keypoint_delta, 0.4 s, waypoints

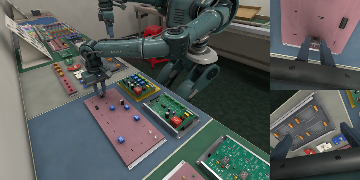R -145 249 781, 0 100 0, 29 0 -96, 110. L -174 416 498, 0 100 1, -80 0 -59, 22. Base. Camera 454, -2 63 77, 100 4 0

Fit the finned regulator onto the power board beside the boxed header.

R500500500 L503484499509499505492500495
